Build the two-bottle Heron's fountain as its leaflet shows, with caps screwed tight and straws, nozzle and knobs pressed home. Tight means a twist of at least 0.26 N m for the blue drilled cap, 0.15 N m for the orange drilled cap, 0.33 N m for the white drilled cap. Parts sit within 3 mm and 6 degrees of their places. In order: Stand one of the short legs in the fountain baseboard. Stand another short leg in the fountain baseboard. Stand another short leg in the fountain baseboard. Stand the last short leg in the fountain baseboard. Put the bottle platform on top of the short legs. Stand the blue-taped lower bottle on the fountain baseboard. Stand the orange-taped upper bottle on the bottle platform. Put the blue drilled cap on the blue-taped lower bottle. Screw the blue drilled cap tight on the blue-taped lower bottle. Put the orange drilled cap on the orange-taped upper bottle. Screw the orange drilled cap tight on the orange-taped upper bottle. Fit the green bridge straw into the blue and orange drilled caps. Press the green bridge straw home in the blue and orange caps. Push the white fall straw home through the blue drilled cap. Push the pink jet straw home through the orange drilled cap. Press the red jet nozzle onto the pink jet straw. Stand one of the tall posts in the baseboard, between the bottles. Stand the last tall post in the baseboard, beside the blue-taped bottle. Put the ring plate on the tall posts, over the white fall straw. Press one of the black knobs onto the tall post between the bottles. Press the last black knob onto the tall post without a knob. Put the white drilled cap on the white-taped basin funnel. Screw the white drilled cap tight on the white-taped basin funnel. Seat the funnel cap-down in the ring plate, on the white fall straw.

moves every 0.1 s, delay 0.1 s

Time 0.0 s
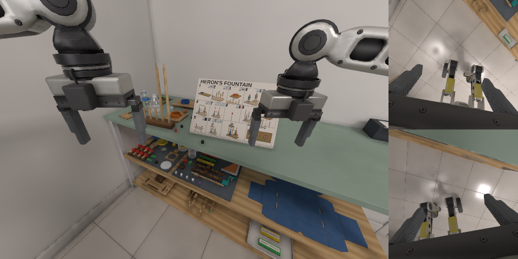C530 R553553321500600500600500500110e608510277 L459542309501600500600499500110e397500274 E500530

hold
R500498500 L500498500
R500494500e500494500 L500494500e500494500
R500488500e500488500 L500489500e500488500
R500483500e500483500 L500483500e500483500
R500479500e500480500 L500479500e500480500
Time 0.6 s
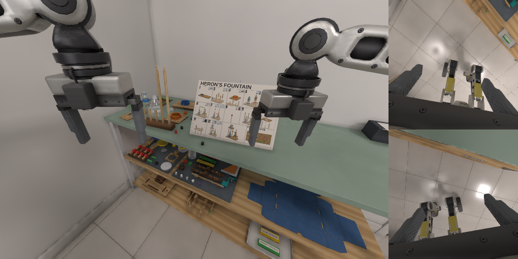C530 R552552321500600500600500500110e608511277 L459542309501600500600499500110e398501274 E500530

R500474500e499477500 L500474500e501477500
R500475500e499478500 L500475500e501478500
R500479500e500480500 L500478500e500480500
R500480500e500480500 L500480500e500480500
R500481500e500480500 L500482500e500480500
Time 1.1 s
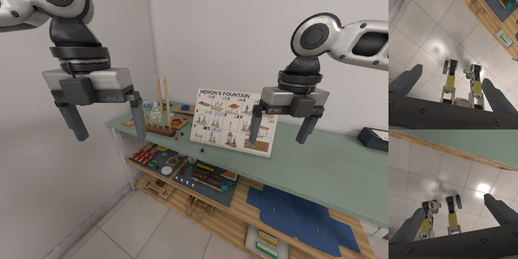C530 R553551321500600500600500500110e608510277 L459540309501600500600499500110e398501274 E500530

R500481500e500480500 L500481500e500480500
R500480500e500480500 L500479500e500480500
R500481500e500480500 L500480500e500480500
R500481500e500480500 L500481500e500480500
R500480500e500480500 L500481500e500480500
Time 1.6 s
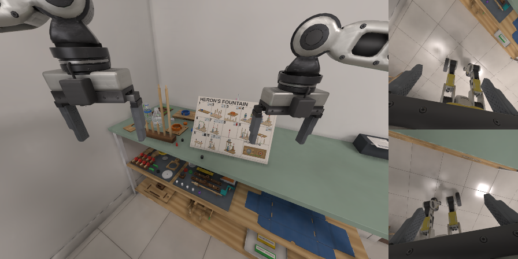C530 R552551321500600500600500500110e608510277 L459540309501600500600499500110e398501274 E500530

R500480500e500480500 L500480500e500480500
R500481500e500481500 L500481500e500480500
R500481500e500481500 L500481500e500481500
R500481500e500481500 L500481500e500481500
R500480500e500480500 L500481500e500481500
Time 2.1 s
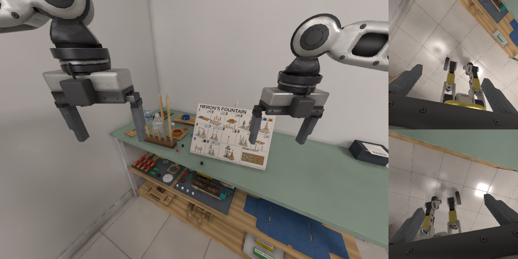C530 R553551321500600500600500500110e608510277 L459540309501600500600499500110e398500274 E500530

R500481500e500481500 L500481500e500481500
R500485500e501482500 L500484500e499482501
R500490500e501486500 L500490500e499485501
L500496500
hold
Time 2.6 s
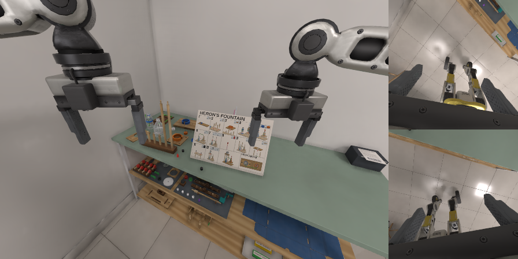C530 R552553321500600500600500500110e608510277 L459542309501600500600499500110e397500274 E500530

hold
hold
hold
R510500502507500500500 L489504505506500500500
R521501504515500500500 L477508511512500500500
R531502505520500500500 L468510515515500500500
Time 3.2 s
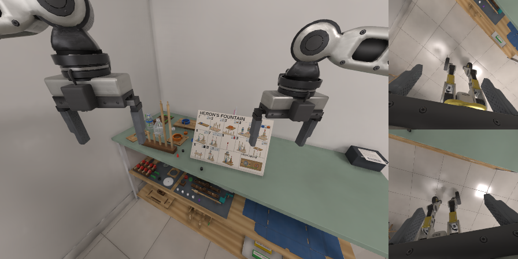C531 R554553322500600504600500500110e610511275 L457543310501600504600499500110e396501272 E500530

R538503507522500500500 L463512517517500500500
R541503507523500500500 L461514518517500500500
R540501506523500500500 L460513518517500500500
R534501505520500500500 L459512518517500501500
R525500504516500500500 L461512518517500501500
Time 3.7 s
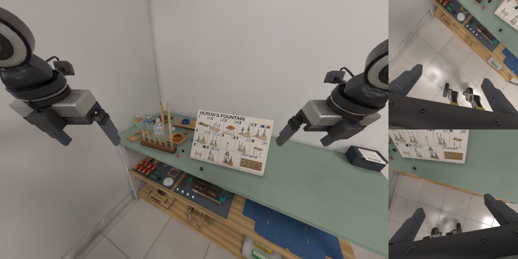C530 R574554325500590544600500500110e626523253 L437549319501594534600499500110e380514259 E500530

R513500503509500500500 L466511516516500500500
R504500501 L473508512514500500500
L485504507508500500500
R500500500500501500500
hold
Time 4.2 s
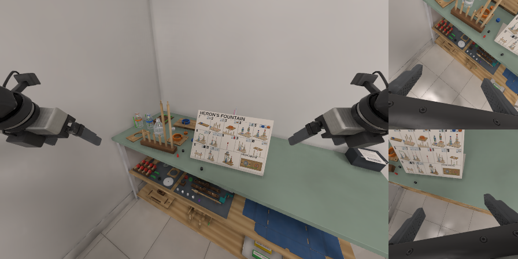C530 R581554326500582557600500500110e630528244 L421554326501582557600500500110e373527245 E500530

hold
R500488500
R500478500 L500500500
R500483500
hold
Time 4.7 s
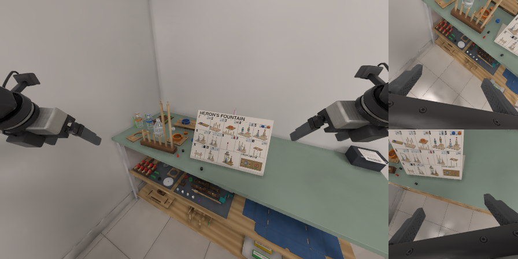C530 R581550326500582557600500500110e629527245 L421554326500582557600500500110e373527245 E500530

hold
R499500500
hold
B505500504
B512500512
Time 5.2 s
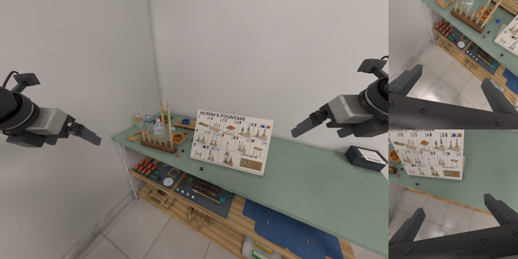C530 R581548326500582557600500499110e629526246 L421554326500582557600500500110e373527245 E500530

B522500521
B530501529
L499501501 B538502537
B545502544
R499500501500499500500 B552502550
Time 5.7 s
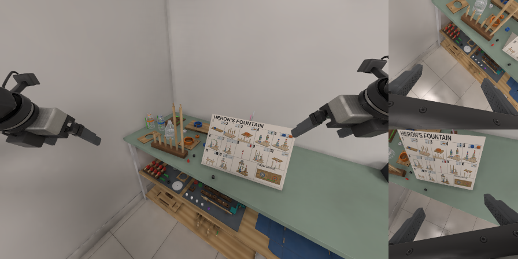C530 R581548326500582557600500500110e629527241 L421554326500582557600500500110e373527244 E500530

B558503555
B562503560
R498500501 B565504563
R499500501 L499500500 B567504565
B568504566
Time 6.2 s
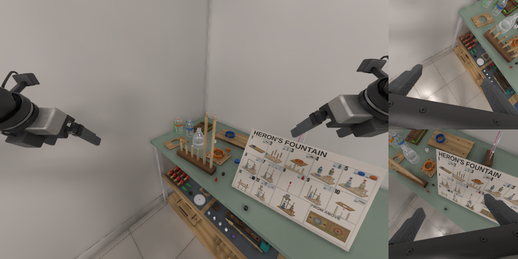C530 R581548326499582557600501500110e629527239 L421554326500582557600500500110e373527244 E500530

L499500500 B568504567
B568504566
B565504563
B562504560
L500500499 B557503556
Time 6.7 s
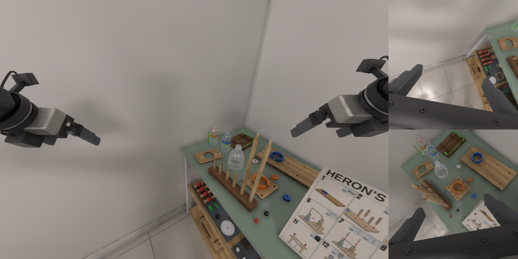C531 R581548326499582557600500500110e629526239 L421554326500582557600500500110e373527243 E500530

B552502550
B545502544
B538502537
R500499498 L500500499 B530501529
B522500521
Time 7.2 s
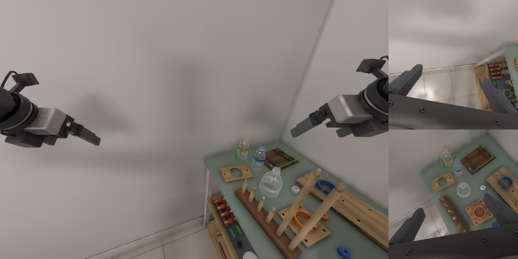C531 R581548326500582557600500500110e629526243 L421554326501582557600500500110e373527244 E500530

B513500513
R501499498 L501499500 B505500507
B500500512
B499500525
R499500500 L499500499 B500500534
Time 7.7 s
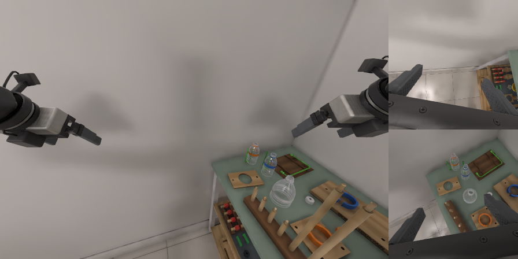C530 R581548326499582557600501500110e629527244 L421554326500582557600500500110e373527246 E500530

B501500529
hold
L502499500
hold
R501500500
